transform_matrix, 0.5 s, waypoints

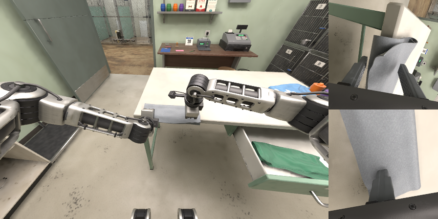R 498 -116 857, 30 -3 -96, 95 -9 30, 0. L 507 62 835, 83 -8 -56, 55 -6 83, 60. Base. Head 0 43. Camera 123 0 1244, 73 0 -68, 0 -100 0
right matrix: 0.097 0.951 0.295 0.498 0.995 -0.093 -0.028 -0.116 0.001 0.296 -0.955 0.857; gripper: 0.000
left matrix: 0.099 0.553 0.828 0.507 0.995 -0.058 -0.080 0.062 0.003 0.831 -0.556 0.835; gripper: 0.060
base: 0.000 0.000 0.000
head: -0.001 0.749

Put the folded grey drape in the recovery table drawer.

right matrix: 0.097 0.951 0.294 0.498 0.995 -0.093 -0.028 -0.116 0.001 0.295 -0.955 0.856
left matrix: 0.098 0.553 0.828 0.499 0.995 -0.057 -0.080 0.063 0.003 0.831 -0.556 0.846; gripper: 0.039
head: 0.000 0.747
